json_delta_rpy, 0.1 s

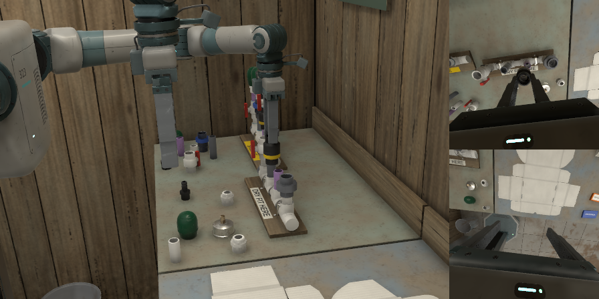R 418 -315 396, 0 0 -100, 0 -100 0, 128. L 677 162 221, -1 0 -100, 3 -100 0, 34. Base. Camera 439 -1114 682, 8 93 -36, 99 -11 -6

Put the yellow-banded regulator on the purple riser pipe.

{"right": {"position": {"x": 0.0, "y": -0.4, "z": -0.1}, "rotation": {"roll": 0.1, "pitch": 0.0, "yaw": 0.0}}, "left": {"position": {"x": 1.2, "y": -2.1, "z": -3.3}, "grip": 0.00}}
